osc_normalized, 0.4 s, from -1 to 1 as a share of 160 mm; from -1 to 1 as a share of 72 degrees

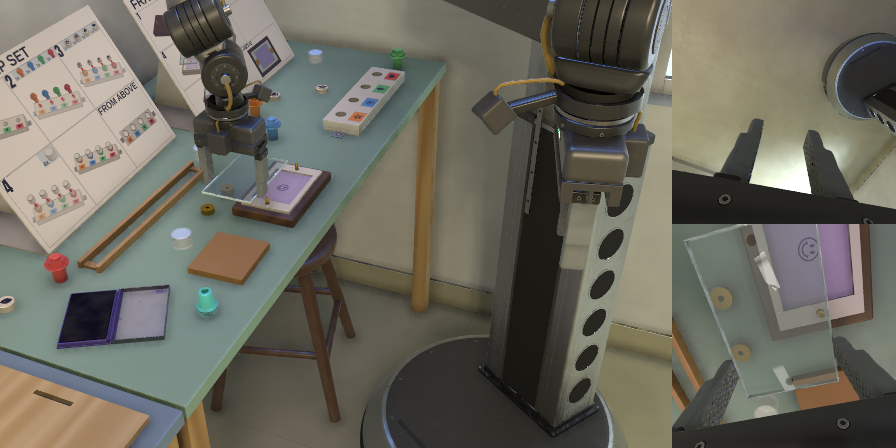R 411 -265 72, 1 0 -100, -57 82 -1, 91. L 382 418 351, 0 0 -100, -68 -74 0, 40. Base. Camera 866 804 781, -43 -70 -57, -84 54 -3

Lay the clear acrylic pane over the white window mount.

[-0.315, 0.038, -0.068, 0.000, 0.000, 0.000, -0.48, 0.000, 0.000, 0.000, 0.000, 0.000, 0.000, 0.27, 0.000, 0.000, 0.000]
